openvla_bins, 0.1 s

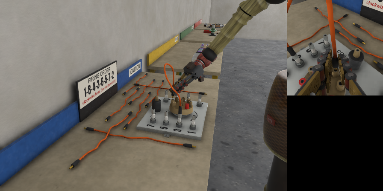R 156 -30 1222, -71 68 -20, -53 -32 79, 13. Base. Camera 572, 1 -93 -37

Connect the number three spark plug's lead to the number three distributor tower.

128 130 129 128 128 128 0 128 128 128
